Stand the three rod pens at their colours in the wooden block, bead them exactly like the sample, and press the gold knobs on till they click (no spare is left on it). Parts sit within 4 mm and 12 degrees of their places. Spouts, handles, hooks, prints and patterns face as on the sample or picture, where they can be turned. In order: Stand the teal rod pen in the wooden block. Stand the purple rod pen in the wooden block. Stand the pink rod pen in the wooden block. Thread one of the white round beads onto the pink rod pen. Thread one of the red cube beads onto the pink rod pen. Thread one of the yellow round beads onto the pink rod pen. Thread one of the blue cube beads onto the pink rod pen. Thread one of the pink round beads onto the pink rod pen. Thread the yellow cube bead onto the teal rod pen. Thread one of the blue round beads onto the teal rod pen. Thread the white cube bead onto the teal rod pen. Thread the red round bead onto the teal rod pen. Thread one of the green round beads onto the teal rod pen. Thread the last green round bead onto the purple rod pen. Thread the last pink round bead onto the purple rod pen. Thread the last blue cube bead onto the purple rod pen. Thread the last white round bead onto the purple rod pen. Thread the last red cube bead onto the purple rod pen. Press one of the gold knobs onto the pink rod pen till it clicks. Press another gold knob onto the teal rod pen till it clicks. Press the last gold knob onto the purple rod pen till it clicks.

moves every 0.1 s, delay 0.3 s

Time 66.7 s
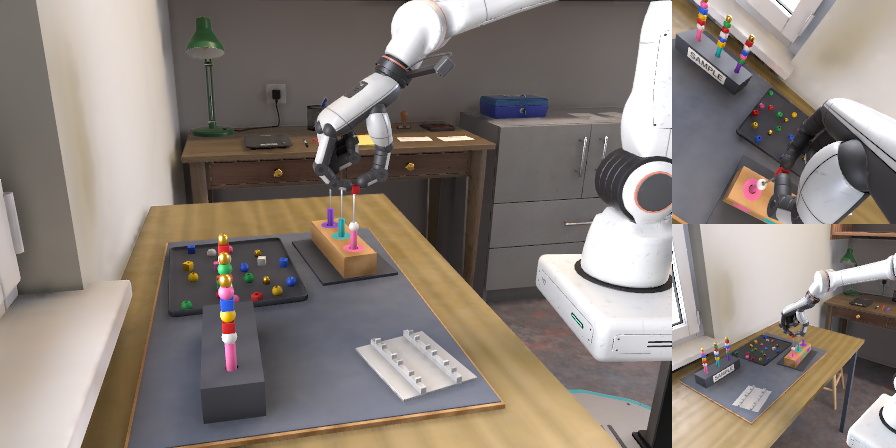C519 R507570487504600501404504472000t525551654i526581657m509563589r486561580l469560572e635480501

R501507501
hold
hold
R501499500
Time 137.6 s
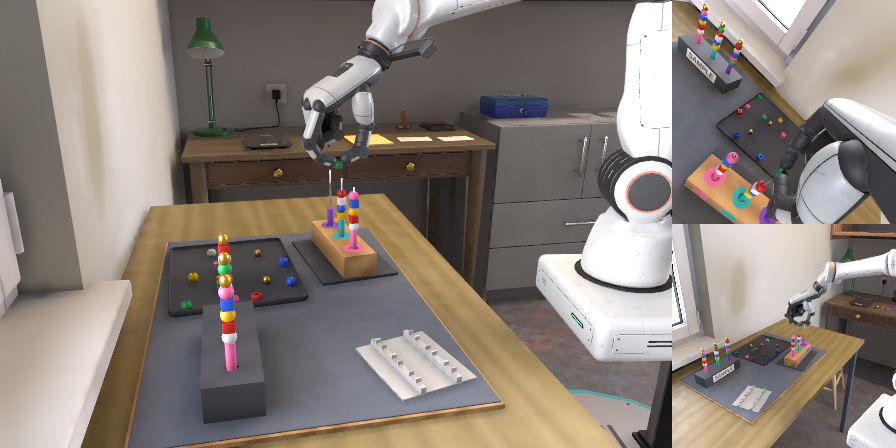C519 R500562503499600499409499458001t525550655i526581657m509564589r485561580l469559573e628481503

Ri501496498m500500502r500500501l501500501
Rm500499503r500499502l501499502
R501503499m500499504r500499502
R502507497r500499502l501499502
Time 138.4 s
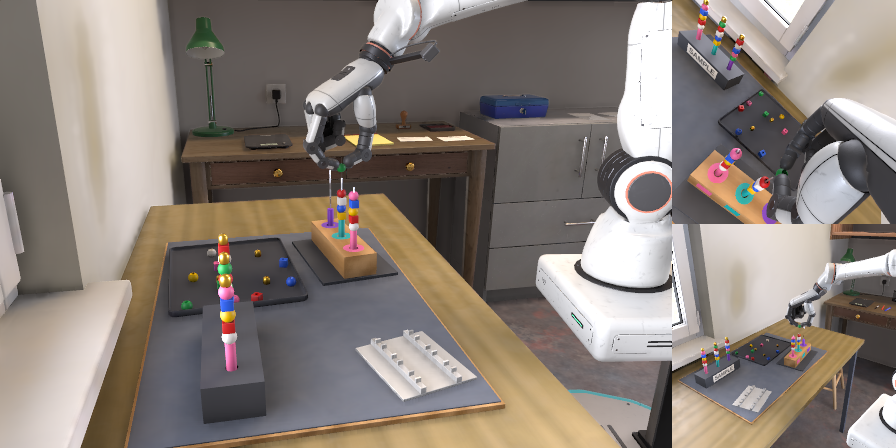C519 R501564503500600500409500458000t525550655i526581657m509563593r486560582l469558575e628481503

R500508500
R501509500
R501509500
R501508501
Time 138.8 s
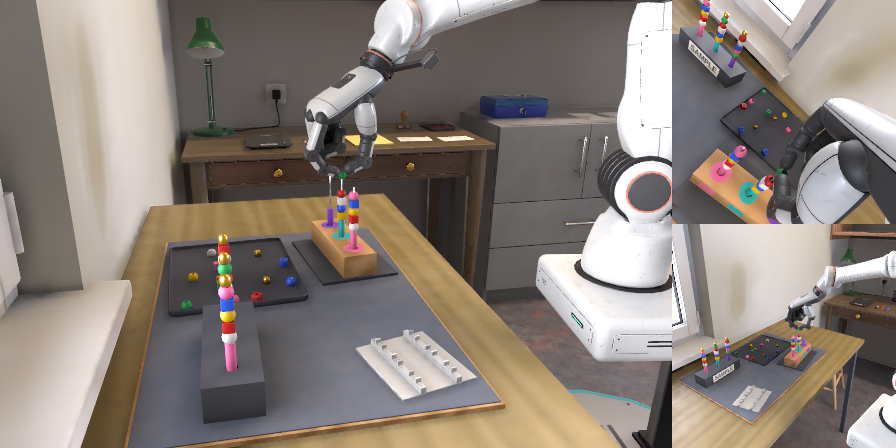C519 R501567502500600500409500458000t525550655i526581657m509563593r486560583l469558575e628481503

R501504501
hold
hold
R500500500t500502499i500498499
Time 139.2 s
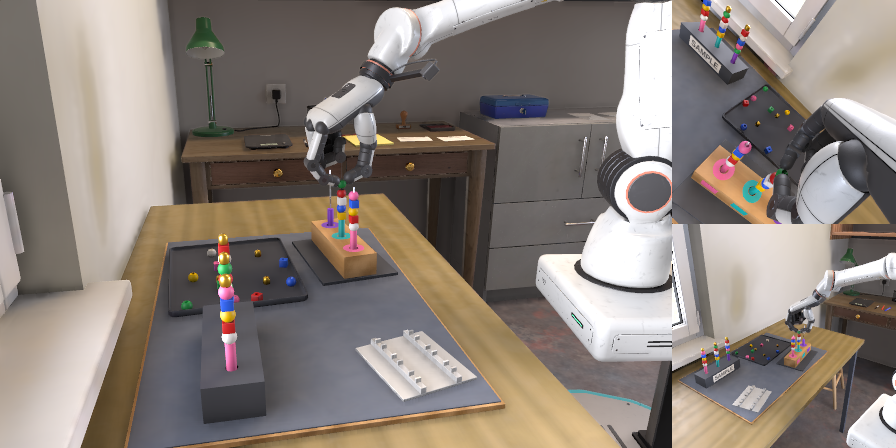C519 R501571502500600500409500458000t525550655i526581657m509563593r486560583l469558575e627481503

Rt500501500i500499500
Rt500499500i500501500
Rt500498500i500502500
R501498500t500497500i500503500
R501496500t500495500i499506500m500500502r500499502l500499501
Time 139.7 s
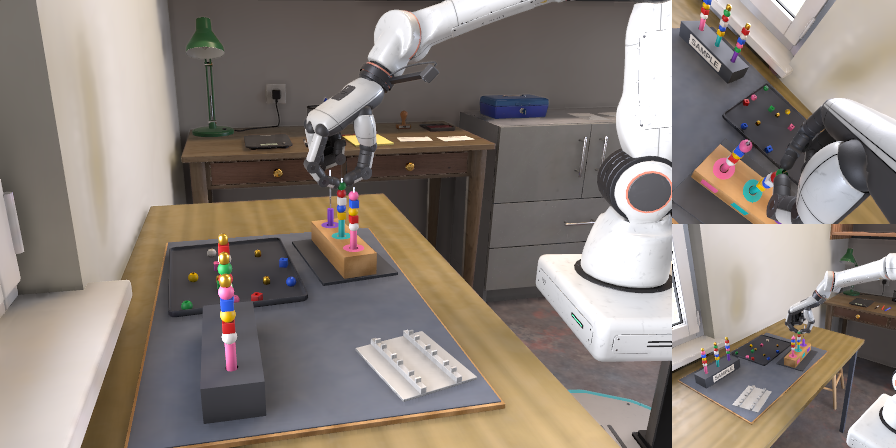C519 R501572502500600500409500458000t525550655i526581657m509563593r486560583l469558575e627481503

R501489500t500498500i499504499m500499507r500498506l501498504
R499483499m500500508r500498507l501497504
R490482491500501501500m500500503r500499506l501498504
R480488482499502501500m500500503
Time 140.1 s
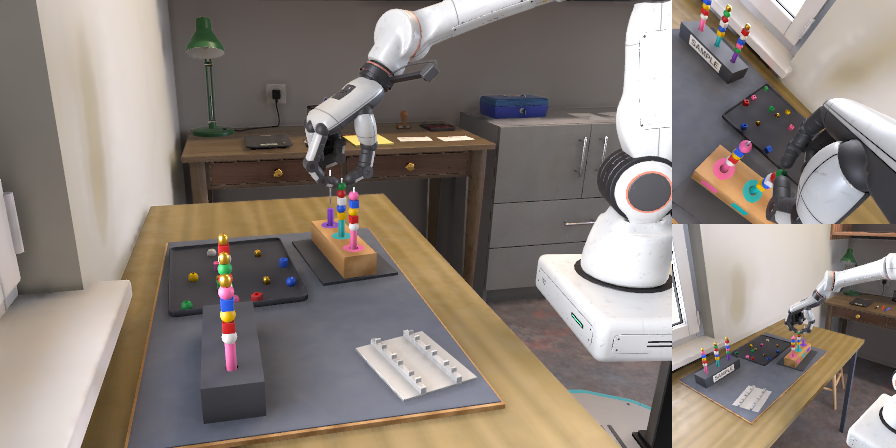C519 R501571502500600500409500458005t525547655i526585658m509563593r486559583l469558576e627481503

R472501475499503501500m500500503r500500503l501500503
R467513472500503501500r500500503
R466520471500503502500m500500503l500500502
R466521470499504503500m500500503l500501502
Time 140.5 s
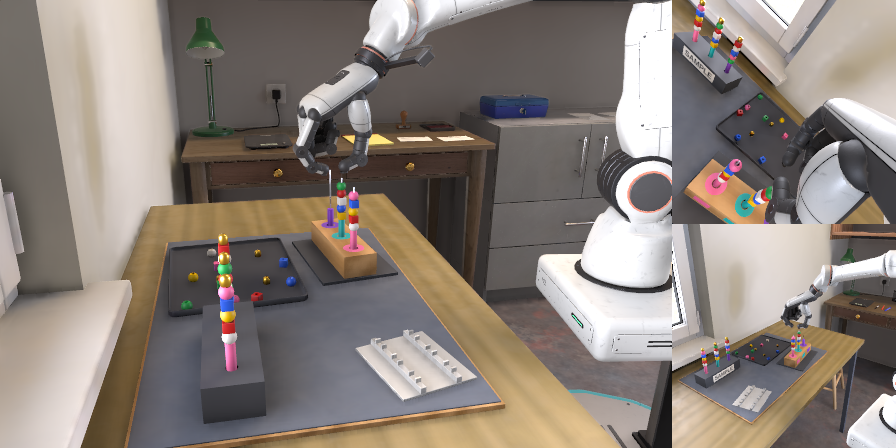C519 R496565498499600500409499459007t525546655i525587657m509562600r486557591l470555581e625481503

R467521470499504503500
R467521470499504503500
R467521471499504503500
R467521470499503503500
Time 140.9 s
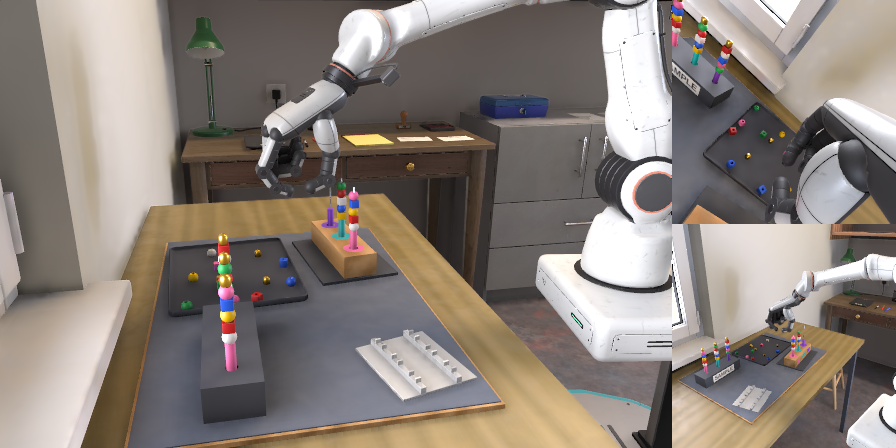C519 R481572486499600500407498464007t525546655i525587657m509562604r486557593l470555583e612483502

R467521470499503503500
R466521470499504504500
R466521471499504504500
R467521471499504503500
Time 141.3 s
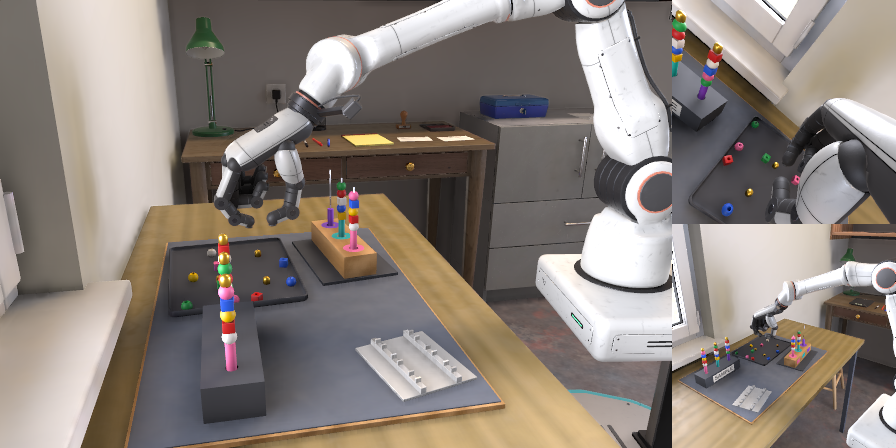C519 R466582472497600499405497469007t525546655i525587657m509562605r486557594l470555584e597489498

R471519475499503503500
R475516477499503503500
R481511484
R488506490
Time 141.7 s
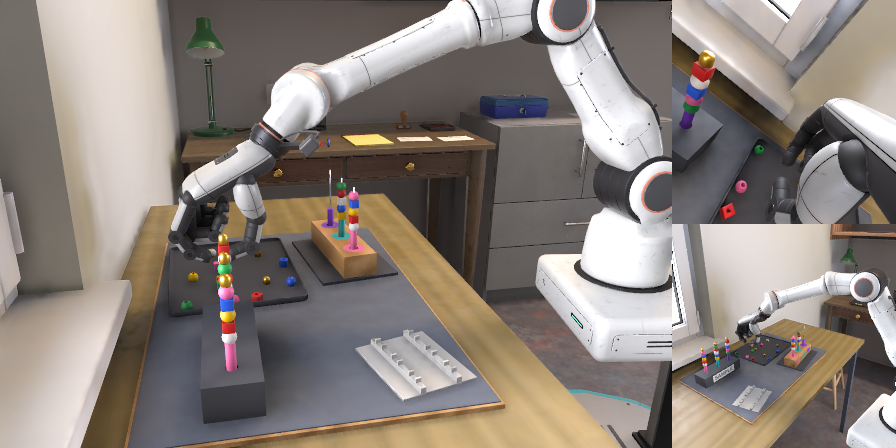C519 R451591459494600499403494475007t525546655i525587657m509562605r486557594l470555584e582498492

R495502497499501502500
hold
R501499501
R501499501500500501500
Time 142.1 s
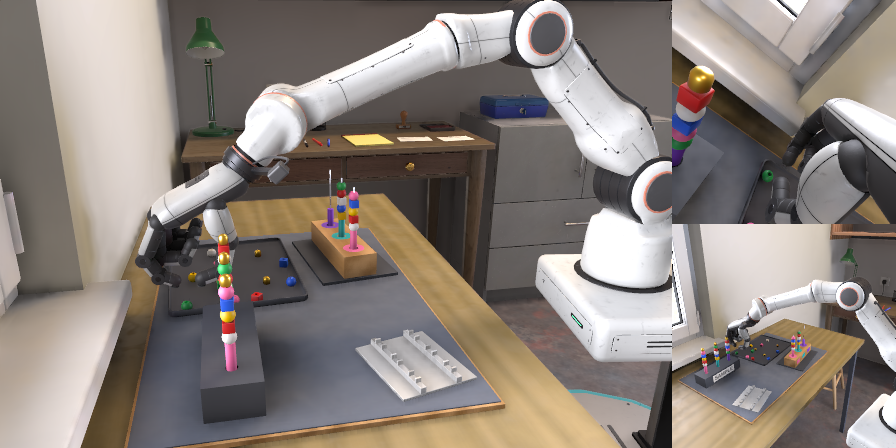C519 R442597451493600498403493477007t525547655i525587657m509562605r486557594l470555584e574505488

hold
hold
hold
hold
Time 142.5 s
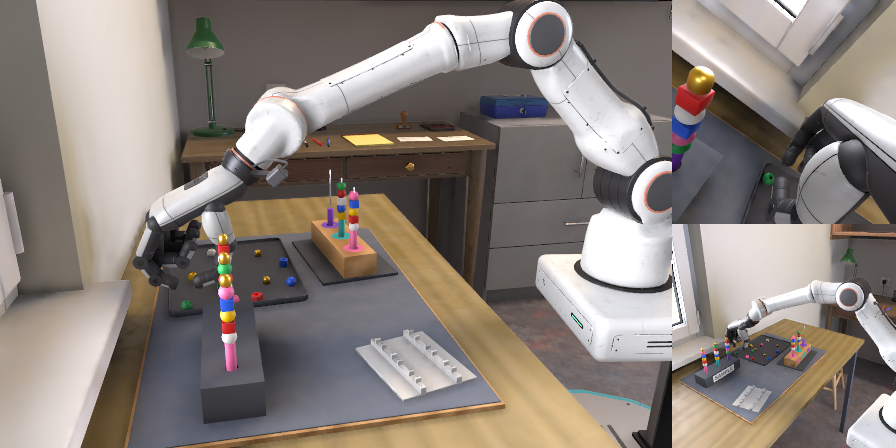C519 R442597451492600498403491478007t525547655i525587657m509562605r486557594l470555584e574505488

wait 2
R501498502
hold
R501499501
hold
R501501499
R501505498
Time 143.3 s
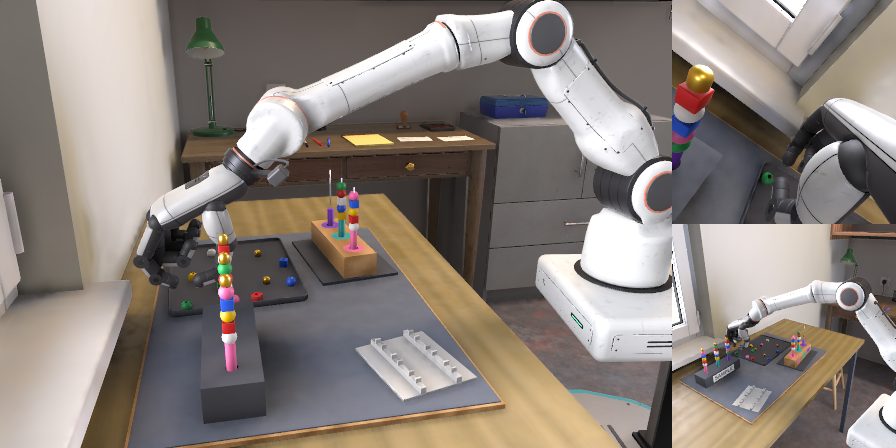C519 R442597452491600498403491478007t525547655i525587657m509562605r486557594l470555584e575505488

R501509497
R501511498
R501510499
R501508500
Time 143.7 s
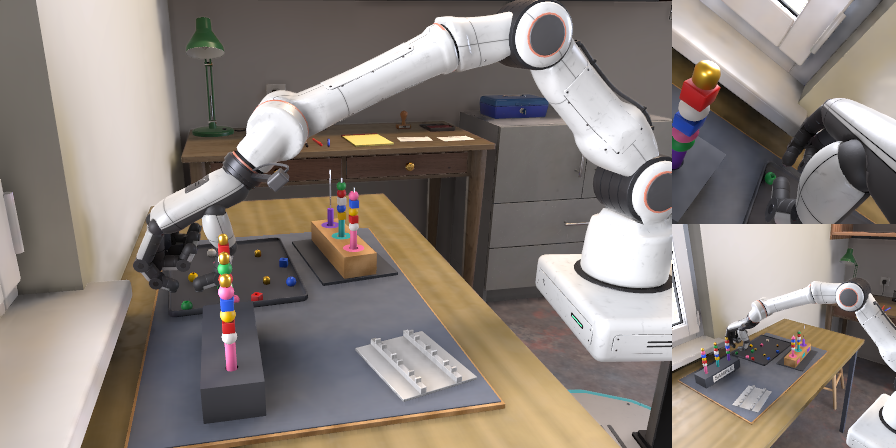C519 R442599451491600498403491478007t525547655i525587657m509562605r486557594l470555584e574505488

R502506500
R501503500
hold
R501499501
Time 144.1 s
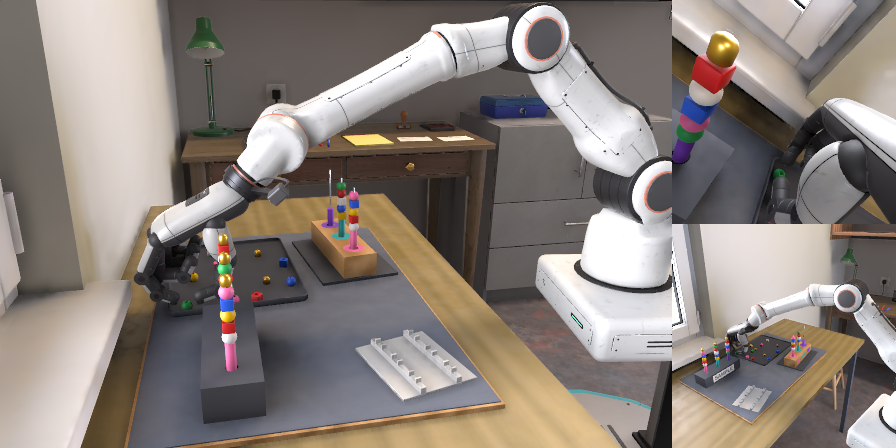C519 R442603450491600498403491478007t525547655i525587657m509562605r486557594l470555584e573507487

hold
hold
hold
Rt500505500i501495500
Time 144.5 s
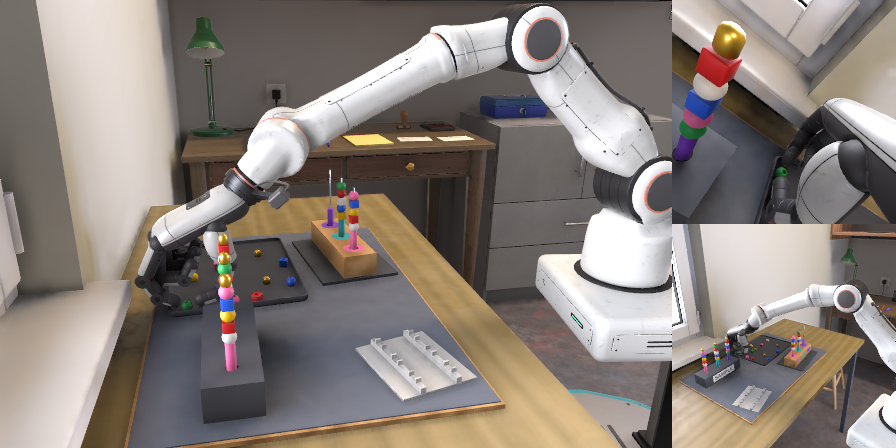C519 R442604450491600498403491478007t525546655i525587657m509562605r486557594l470555584e573507487

hold
Ri501495500
Rt499503500i500495500
Ri500495500
Rt500499499i500499499
Rt501502497i501497497m500500498r500500498l500500498
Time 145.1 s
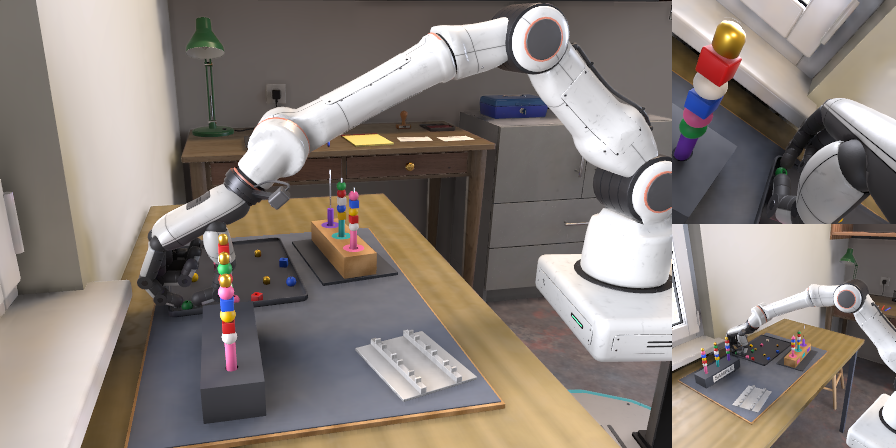C519 R442604450491600498403491478000t525551655i526583657m509562605r486557594l470555584e573507487

Rt501505496i501495496m500499495r500500496l501501496
R501494501t501506497r500500496
R501484501t501507498i501494498m500500495r500500496l501501496
R503477505m500500495r500500496l501501497
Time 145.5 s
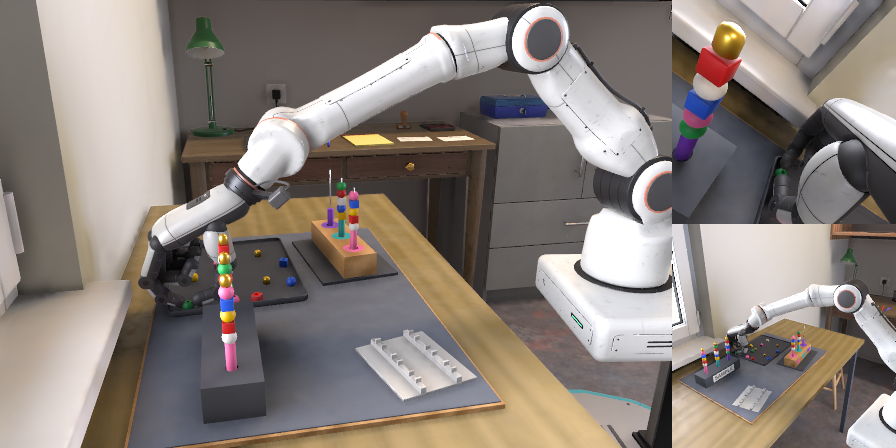C519 R442604450491600498403491478000t524550655i526581657m509562605r486557593l470555584e573507487

R509477512500499500500t501507497r500500496l501501497
R517479521i501494497m500500496r500501496l500501497
R524479531500498500500m500500496r500501496l500501497
R528480537
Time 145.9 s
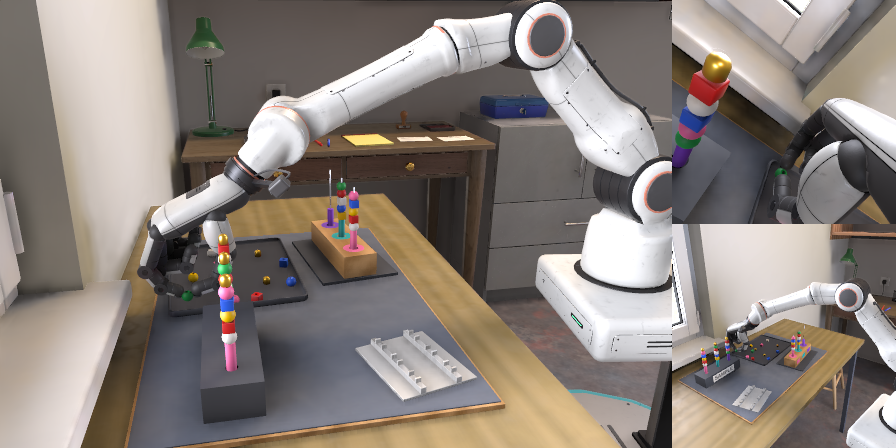C519 R442599451491600498403491478000t524550655i526581657m509561598r486557588l470557579e575505488

R529480538500498499500m500501496r499501496l500501497
R529481537500497498500
R529481538
R529481539500498499500t502507497m500502498r500502498l500501499
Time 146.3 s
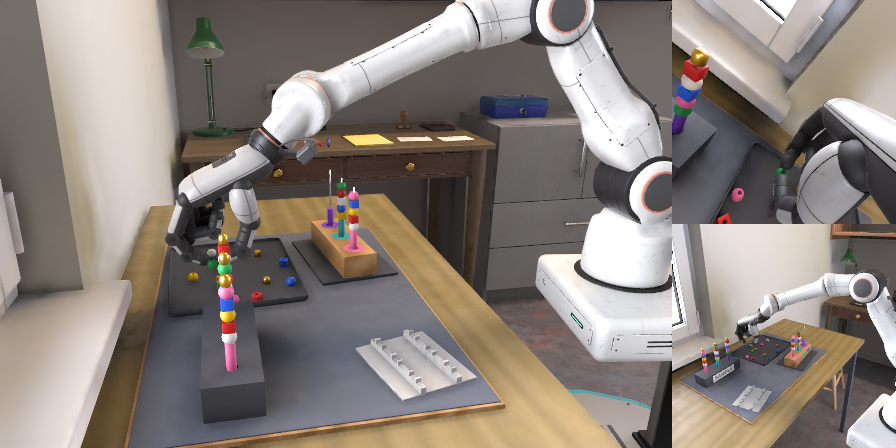C519 R452590463490599498403490476000t524550655i526581657m510561593r486558583l470558575e585496494

R530480538500497499500
R529481537
R529481538500498498500
R529481538501497499500
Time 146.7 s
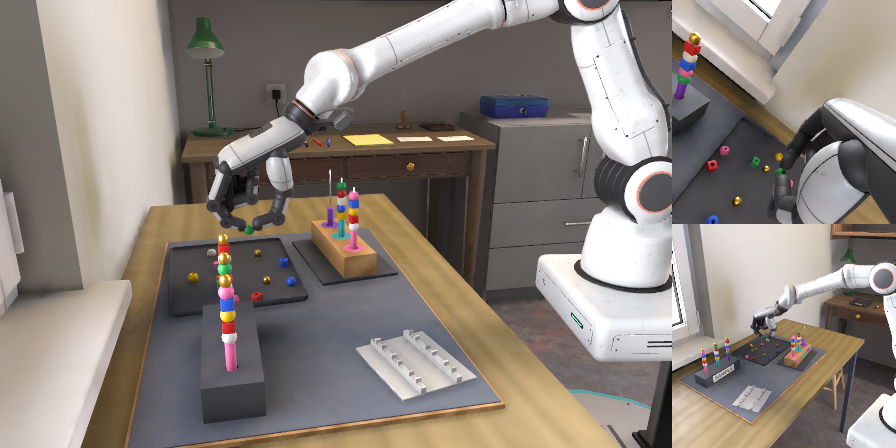C519 R464582479490599497404490473000t524550655i526581657m510563590r486559580l469559573e598488500

R530481539501497499500
R530481538500498498500
R529481538500498498500
R527482535
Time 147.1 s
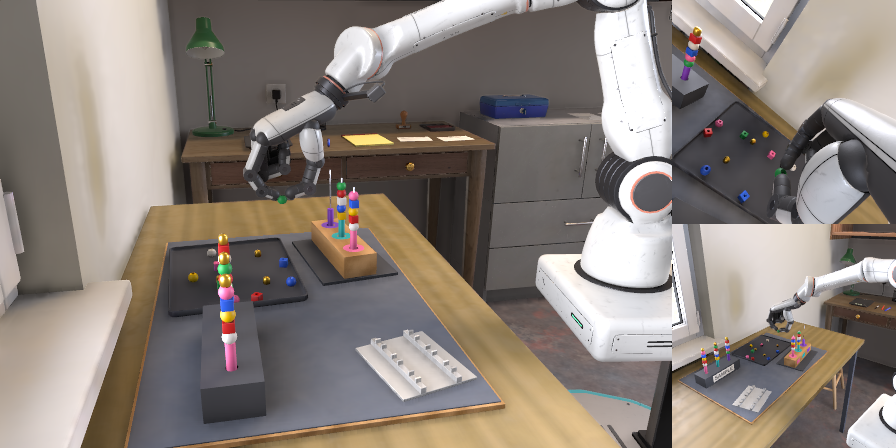C519 R477574495490599497405490469001t525550655i526581657m509564589r486560580l469560572e611483504

R525484532500498499500
R520487525
R514492517501499498500
R508495510501499498500
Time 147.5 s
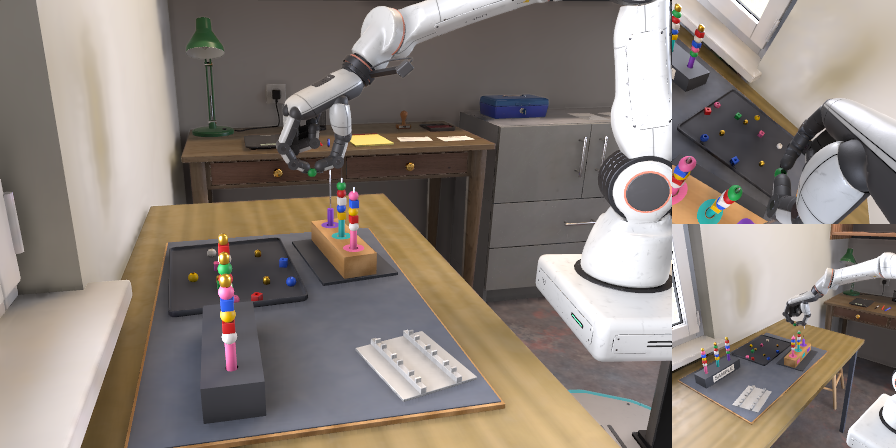C519 R489566511490599497406490467001t525550655i526581657m509564589r486560580l469560572e622481505

hold
R501499501
hold
hold
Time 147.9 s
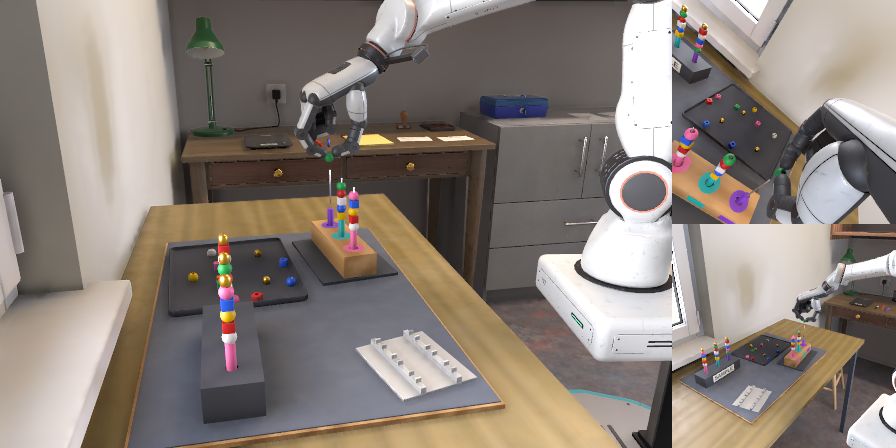C519 R495562519491600497407490465001t525550655i526581657m509564589r486560580l469560572e626481505

hold
hold
R500500499
hold
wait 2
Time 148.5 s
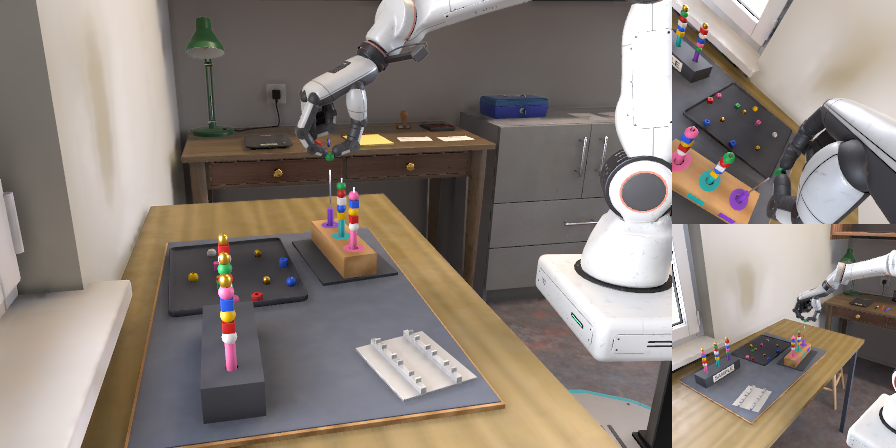C519 R495562519492600497407491465001t525550655i526581657m509564589r486560580l469560572e625481505

R502503499
R502507497
R502508497
R501507499
R501506500
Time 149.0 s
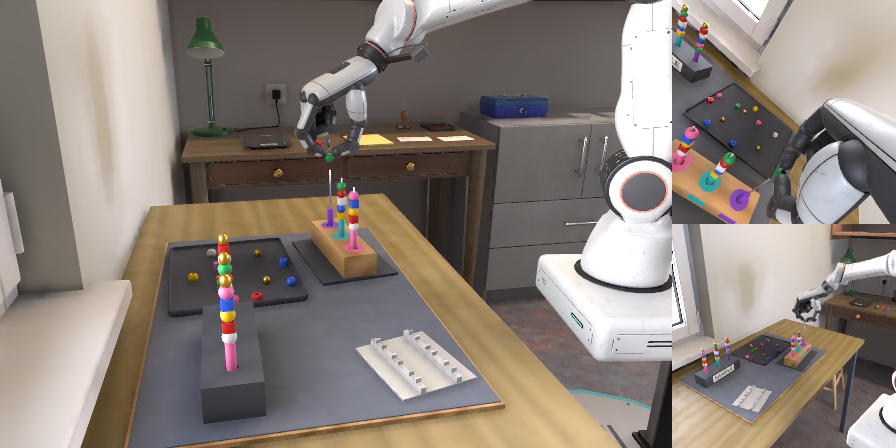C519 R495562519492600497407491465001t525550655i526581657m509564589r486560580l469560572e625481505

R501507500
R501509500
R501512500
R500518500
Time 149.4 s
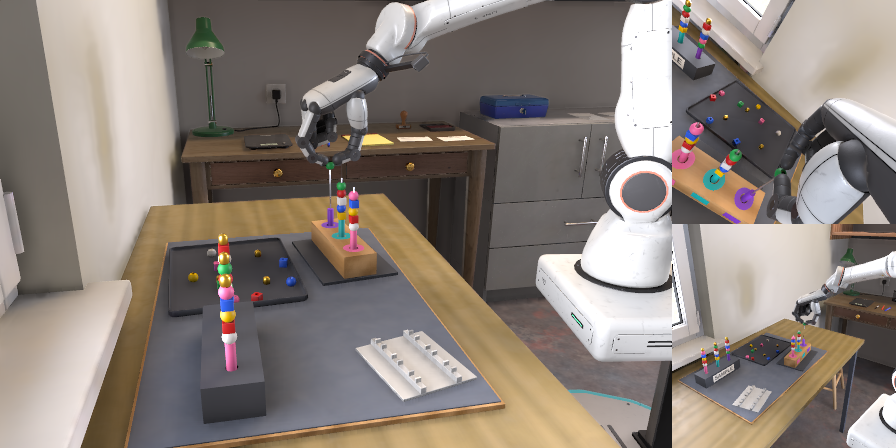C519 R496566518492600497407491465001t525550655i526581657m509564589r486560580l469560572e625481505

R500524500
R501528500
R501526500
R501521500
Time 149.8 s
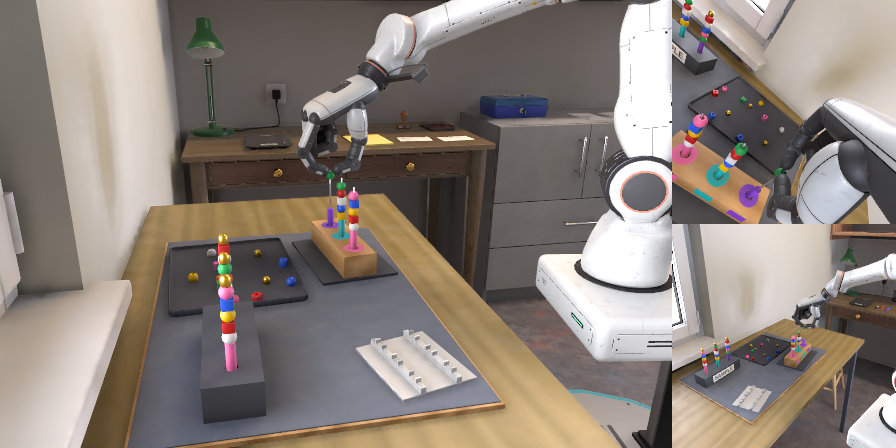C519 R496572518492600497407491465001t525550655i526581657m509564589r486560580l469560572e624481505

R501514500
R500506500
hold
hold
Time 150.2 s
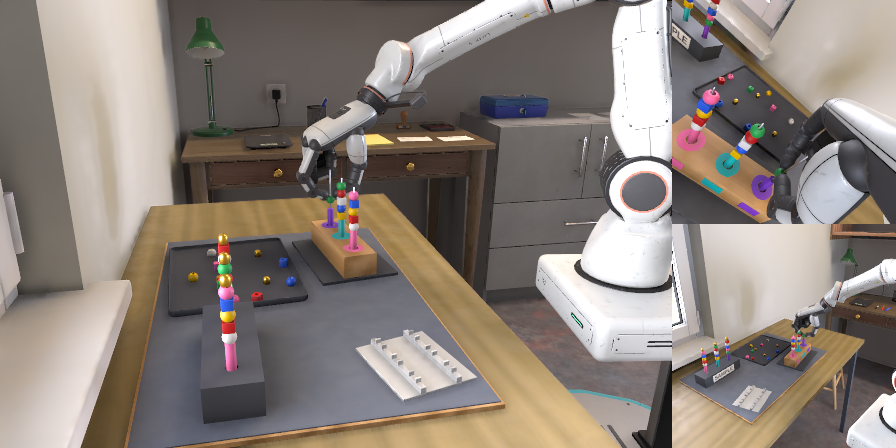C519 R496583518492600497407492465001t525550655i526581657m509564589r486560580l469560572e620482507

hold
R501500500t500503498i500497498
Rt500501500i500499500
Rt500499500i500501500
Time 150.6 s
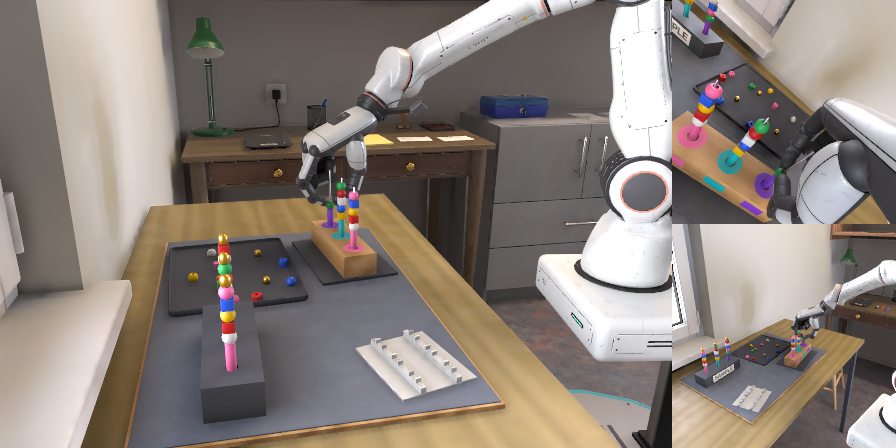C519 R496585518492600497407491465001t525550655i526581657m509564589r486560580l469560572e619482507

Rt500498500i500502500
R501498500t500497500i500503500
R501495500t500496500i499505500m500499505r500499502l501498503
R501489501t500498500m500498510r500499505l500498504
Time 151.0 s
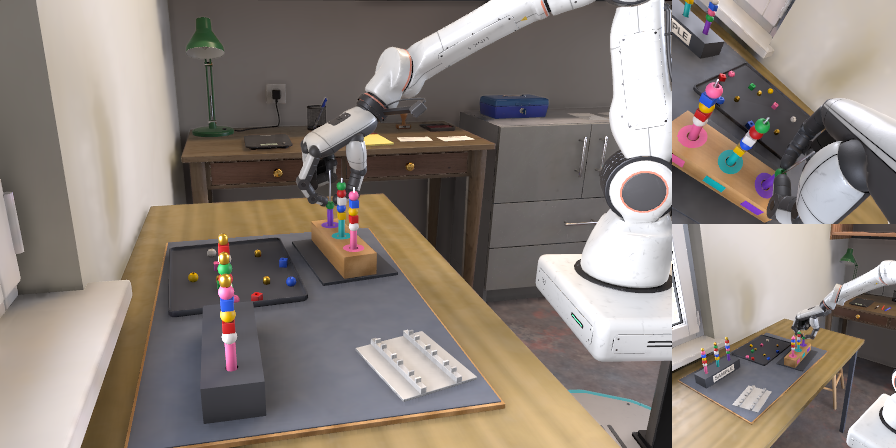C519 R496585518492600497407491465001t525550655i526581657m509564589r486560580l469560572e619482507

R501481501m500497511r500496507l501497508
R500470500m499499510r500498508l500499505
R500463499m499500506r500500506l500500504
R498462496r500501505l500500502
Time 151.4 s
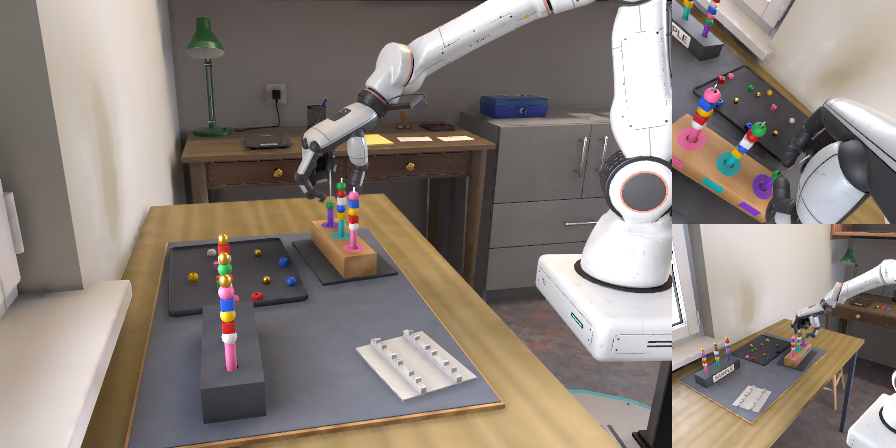C519 R496582518492600497407491465007t524546655i525587657m510562596r486559583l469558576e620482506

R495466490500501499500m500501502r500500503l501500502
R486480476501502497500r500500503l501500502
R478494463501502495500m500500502r500500502l501500502
R473506456501502494500
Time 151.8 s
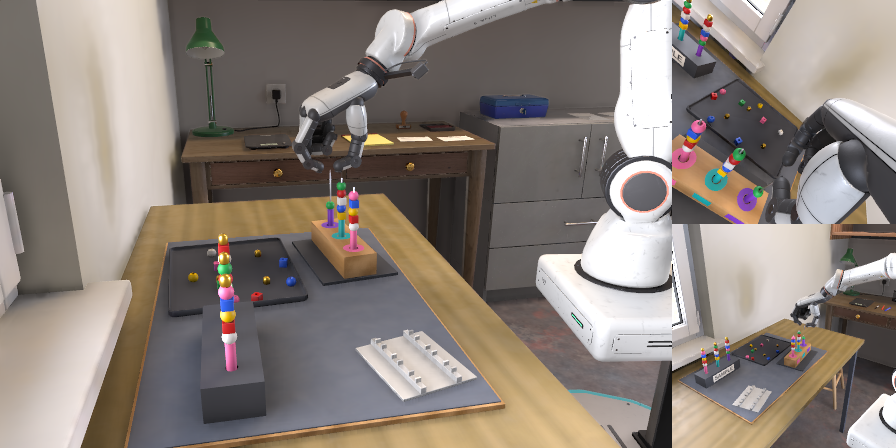C519 R495567517492600497407491465007t524546655i525588657m509561603r486558591l469557581e624481505

R474511457502502495500m500500501l500499501
R475517458502502496500l500499501
R477523462501502496500
R477527463501503496500l501499501
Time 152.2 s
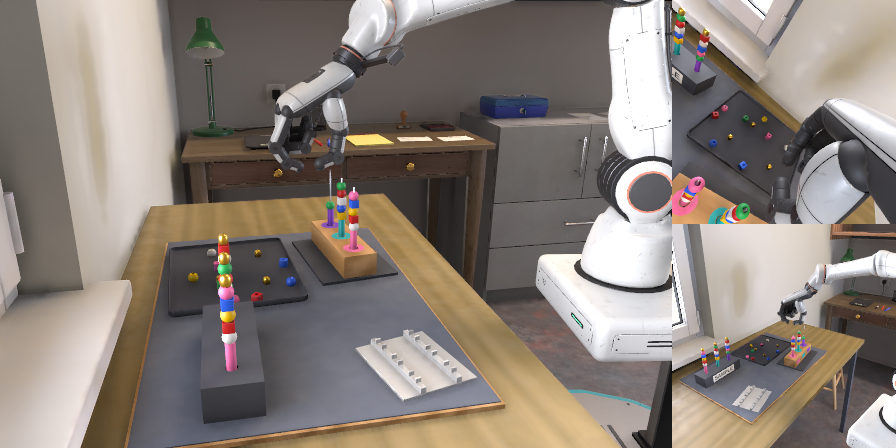C519 R485565501500600499405500468007t524546655i525588657m509561605r486558593l470557583e618482504

R478528463501503497500
R478528463501502497500
R478528463501502496500
R478528464501503496500
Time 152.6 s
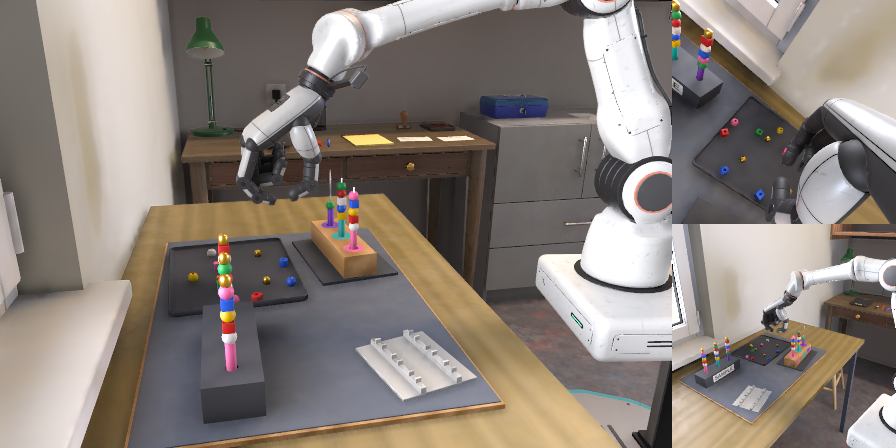C519 R475575484508600502404508472007t524546655i525588657m509561605r486557594l470555584e603486501

R478528464501503496500
R481526467501502497500
R484522473500501498500
R488515480500501499500
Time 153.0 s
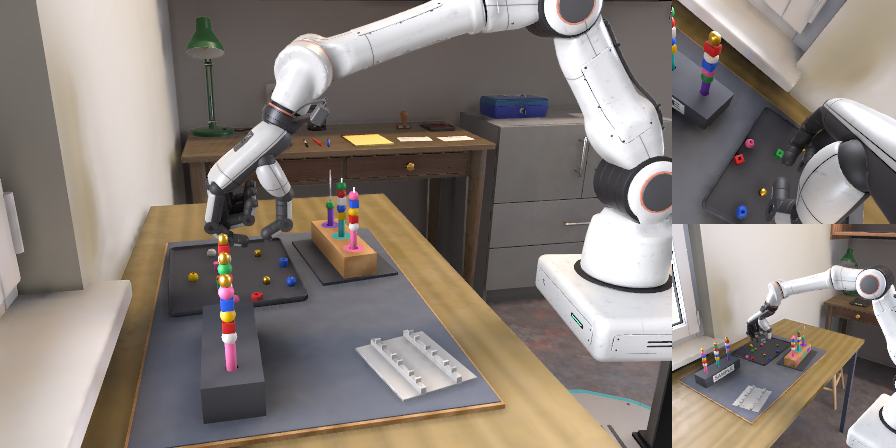C519 R466588468516599504404516476007t524546655i525588657m509561605r486557594l470555585e588494495

R493509488500501499500
R497503495
R500501500
hold
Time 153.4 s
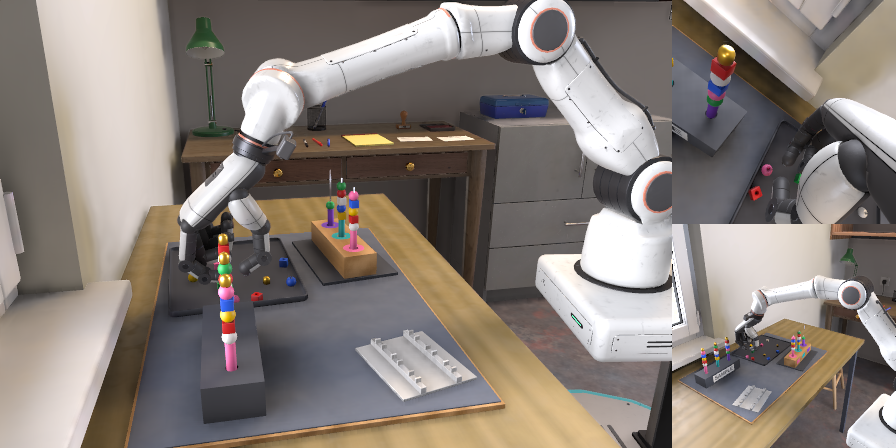C519 R459596457520598505405521478007t524546655i525588657m509561605r486557594l470555585e576504489

hold
hold
hold
hold
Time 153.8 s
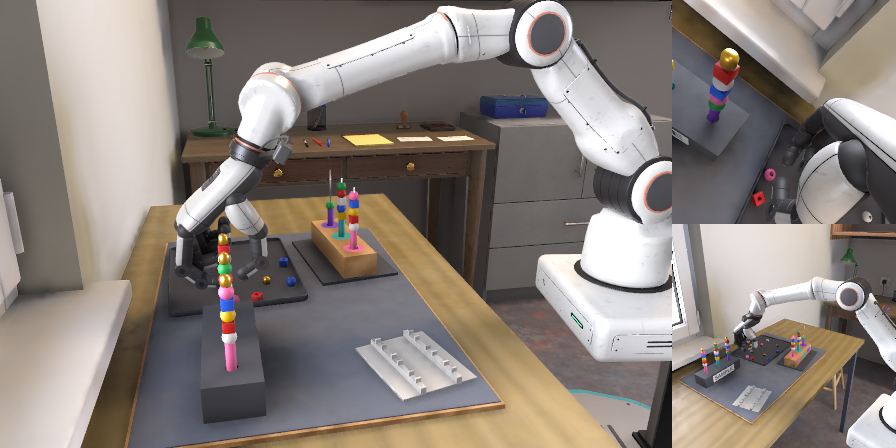C519 R459597456520598505405521478007t524546655i525588657m509561605r486557594l470555585e574505488

R501498502
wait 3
R501504498
R502508496
R502511496
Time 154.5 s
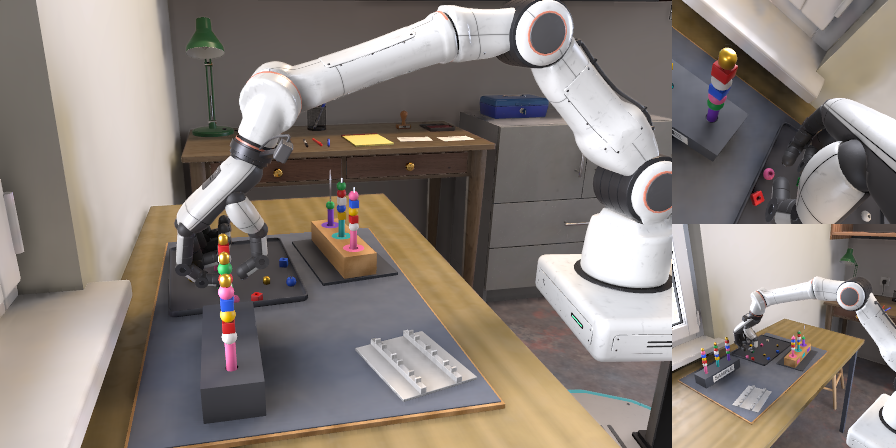C519 R459597456520598505405521478007t524546655i525588657m509561605r486557594l470555585e575505488

R501511497
R501510499
R501507500
R501504501
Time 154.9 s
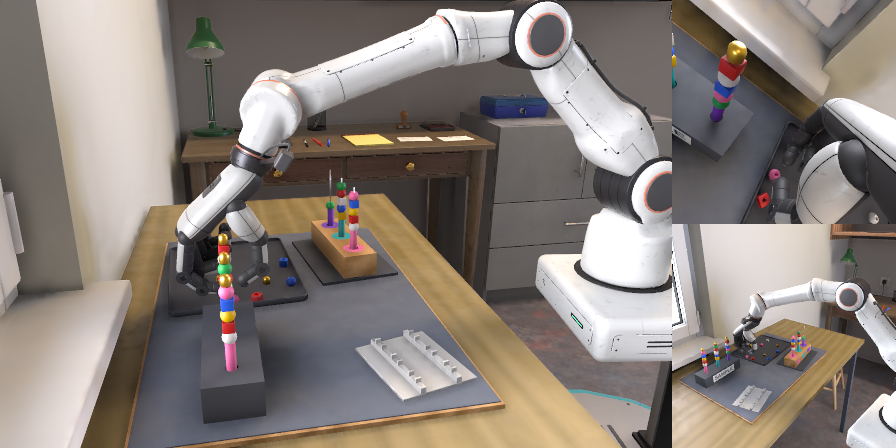C519 R459600455520598505405521478007t524546655i525588657m509561605r486557594l470555585e574506488

R501502501
hold
hold
hold
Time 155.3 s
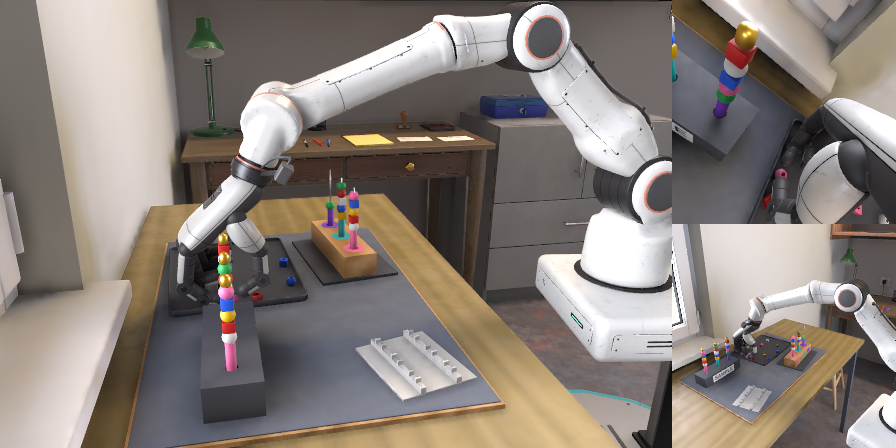C519 R459604454520598505405521478007t524546655i525588657m509561605r486557594l470555585e573506487

Rt500505500i501494500
hold
Ri501494500
R501499500t500503500i501494500
Rt500499499i500498499
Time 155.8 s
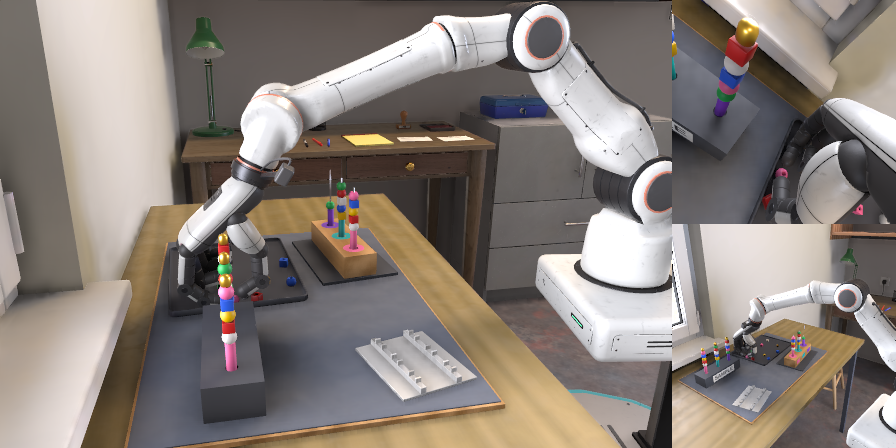C519 R459604455520598505405521478003t524549655i525585657m509561605r486557594l470555585e573506487

Rt500502498i500496497m500500498r500500498l500501498
Rt501505497i501495496m500499495r500500496l501500496
Rt501507497i501494497r500500496l501501496
R501494501t501508497m500500495r500500496l501501496
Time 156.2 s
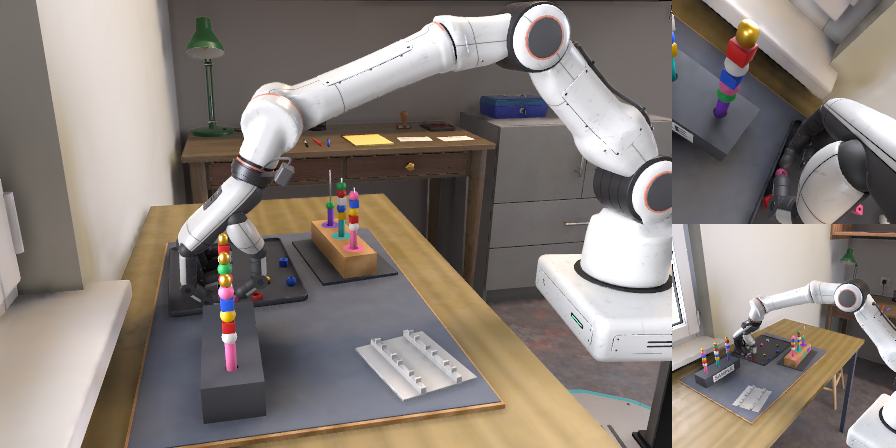C519 R459604454520598505405521478000t524550655i526581658m509561605r486557594l470555585e573506487

R501485501i501493497m500500495r500500496l501501496
R503478505t501505498i501495498r500500496
R507476512t500503498i500497498m500500496r500501496l500501497
R513476522500499500500m500501496r499501496l500501497
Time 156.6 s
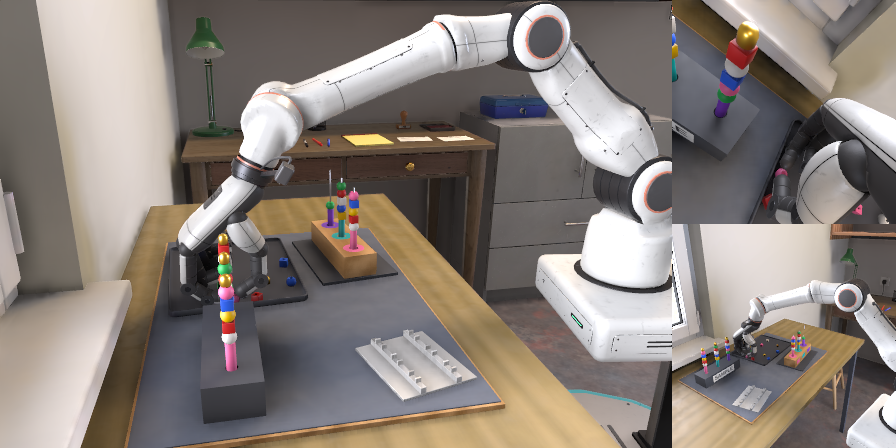C519 R459603454520598505405521478000t525550655i526581657m509561599r486557589l470557580e573506487

R519478532500498500500
R522478538500497500500t500504498m500502498r499502498
R522478540500497499500t500505498i501496498l500501499
R522478540500498499500i501495498m500501498r500502498l500501499
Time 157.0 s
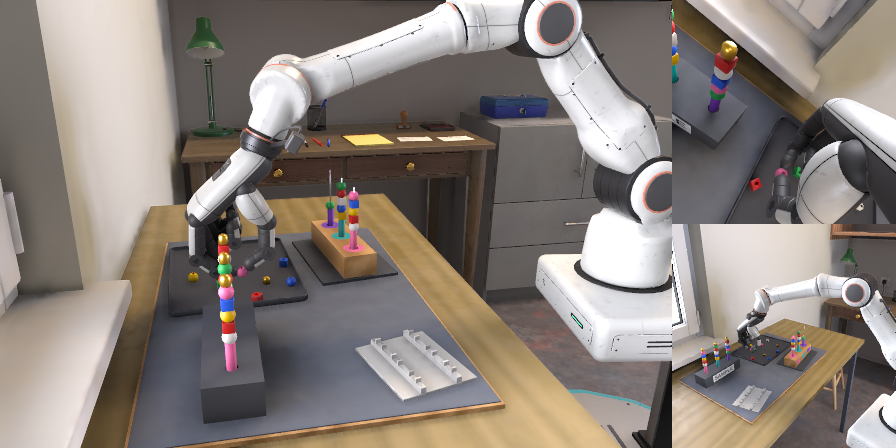C519 R463593461520598505405520477000t525550655i526581657m509562594r486558584l470558575e578501490

R523478540500498499500t500506498i501494498m500501498r500502498l500501498
R524477540500497499500t500507497i501494497m500501498r500501498
R523478539i501493497m500500498r500501498
R523479540501498498500
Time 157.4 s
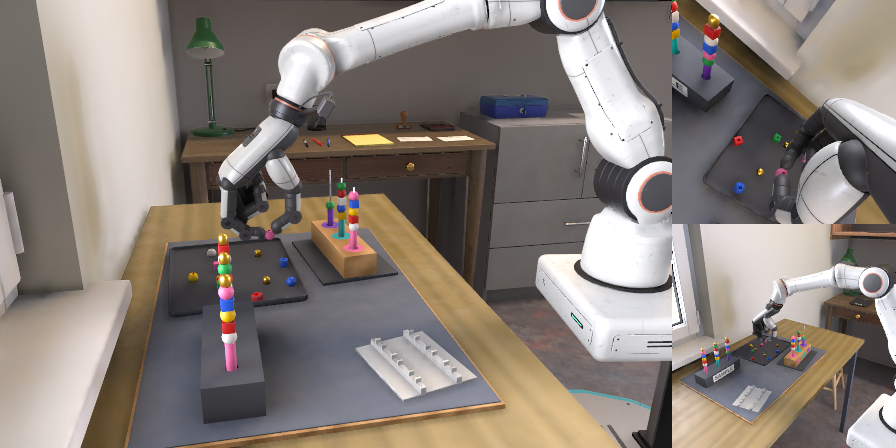C519 R473584478519598505406520474001t525550655i526581657m509563592r486560582l469559574e589493497

R523478540501497499500m500500499
R523478540500497499500
R523478540500497499500
R521480537
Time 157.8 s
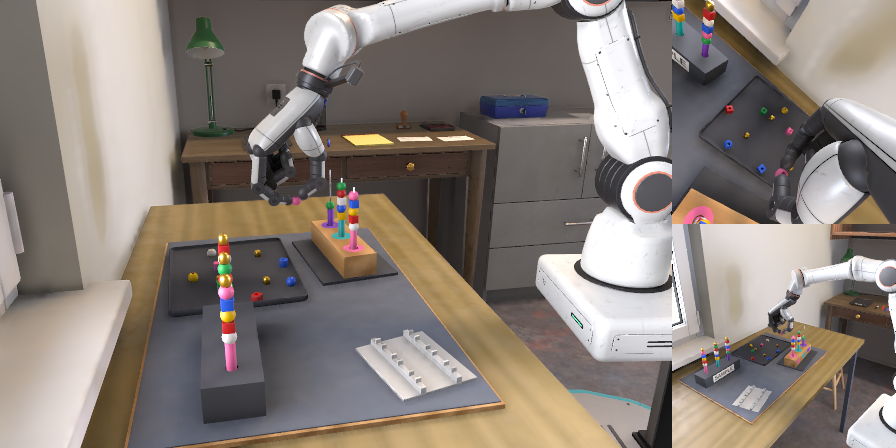C519 R482575496519598506407520470001t525550655i526581657m509564589r486561580l469559573e600487502

R519481533501498499500
R516485526501498498500
R511490518
R506494511
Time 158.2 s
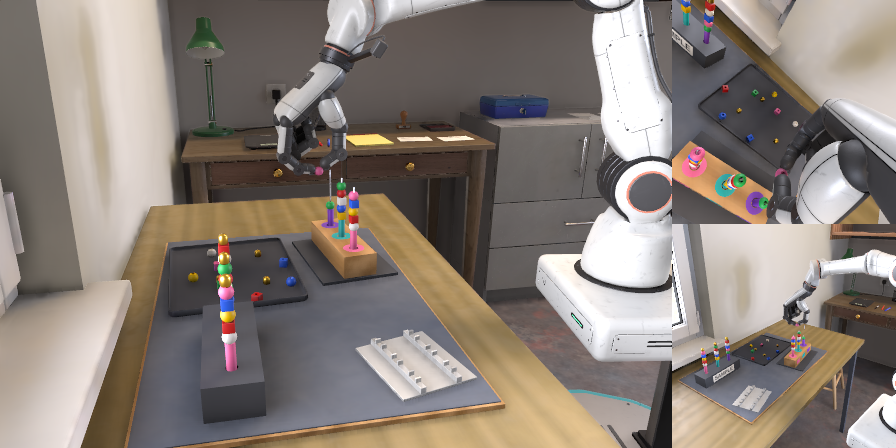C519 R492566512518598506408519467001t525550655i526581657m509564589r486561580l469559573e609484506

Rt500506497
R501499501t500504498i501496498
Rt500503499m500500502r499500501l501500501
Rm500499503r500499502l501499502
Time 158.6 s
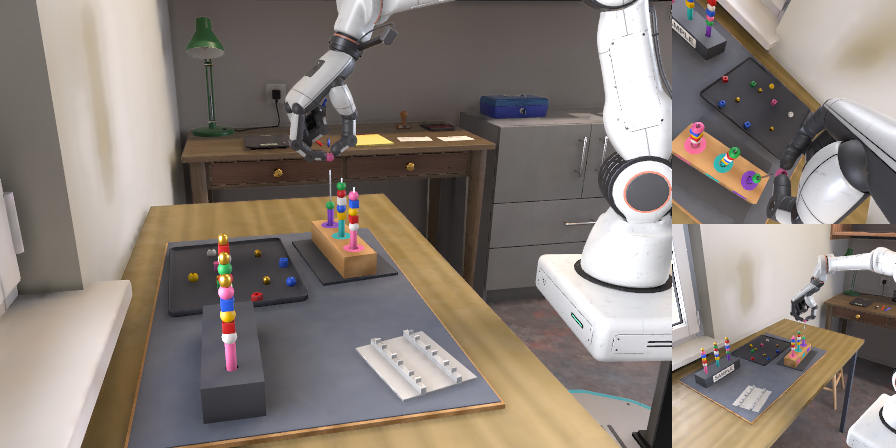C519 R496562519519598507408520466001t525550655i526581657m509564589r486561580l469559573e612483507

Rm500499503
Rm500499502r500499502l501499502
R501499499
hold
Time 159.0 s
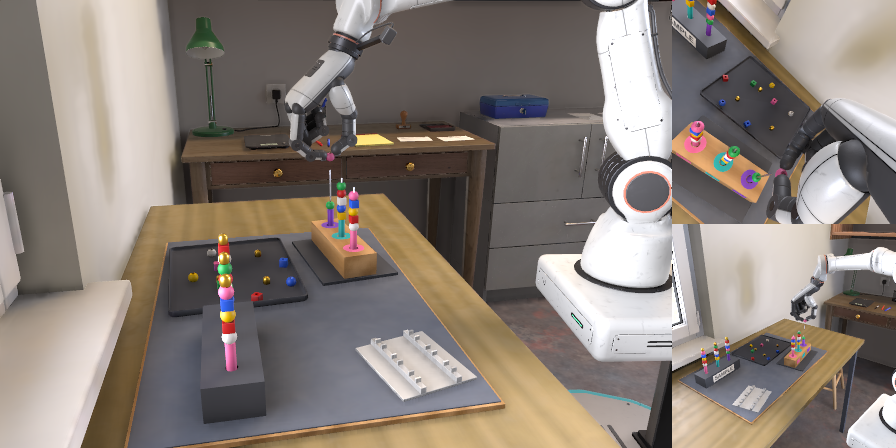C519 R496562519520598507408521466001t525550655i526581657m509563591r486560582l469559574e612483507

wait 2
R501503498
R501507497
R501508497
R501507499
